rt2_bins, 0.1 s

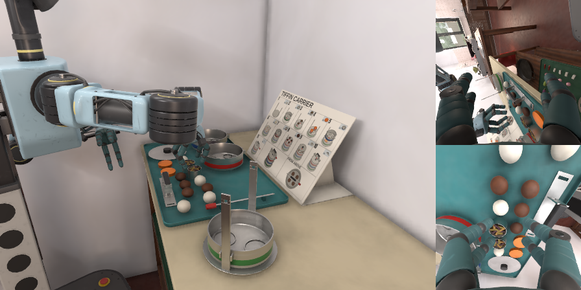R 414 -199 102, 9 17 -98, -99 12 -7, 46, tips 18 -31 131, 19 31 131, -19 31 131, -19 -31 131. L 218 5 107, -20 -88 -42, 27 36 -89, 112, tips 19 66 131, 19 -66 131, -19 -66 131, -19 66 131. Base. Camera -61 -971 523, 56 74 -38, 79 -61 -1

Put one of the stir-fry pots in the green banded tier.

0 135 143 125 130 130 131 150 128 128 128 128 128 128 128 128 128 128 128 128 128 128 128 128 128 128 0 128 128 128 128 128 128 128 128 128 128 128 128 128 128 128
